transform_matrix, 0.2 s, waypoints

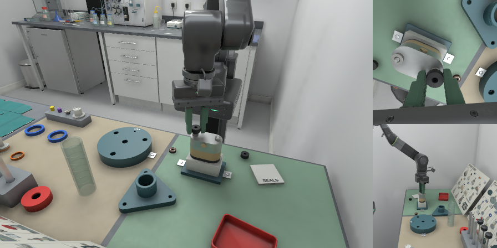R 513 78 984, 0 0 -100, 49 -87 0, 23. Base. Camera 940 200 1279, -80 -27 -54, -34 94 2
matrix: 0.872 0.490 0.000 0.513 0.490 -0.872 0.004 0.078 0.002 -0.003 -1.000 0.984; gripper: 0.023
base: 0.000 0.000 0.000

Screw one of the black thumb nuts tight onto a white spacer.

matrix: 1.000 0.024 -0.001 0.513 0.024 -1.000 -0.007 0.078 -0.001 0.007 -1.000 0.984; gripper: 0.000
